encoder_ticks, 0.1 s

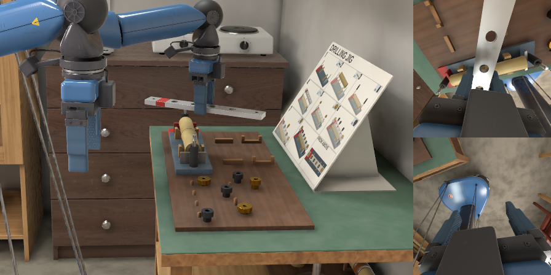R joints 6 -30 137 0 -107 -6, 244 -233 948, 0 0 -100, 0 -100 0, 94. L joints 22 1 98 0 -98 -42, 417 350 869, 0 0 -100, -34 -94 0, 36. Torso joints 780. Base. Camera 445 -1202 1295, -1 95 -31, 100 2 4
2118,1706,3611,2048,826,1978,94,2296,2059,3158,2051,927,1573,36,780,0,0,2048

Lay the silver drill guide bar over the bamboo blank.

2119,1706,3611,2048,827,1977,94,2299,2041,3180,2050,921,1366,0,780,0,0,2048
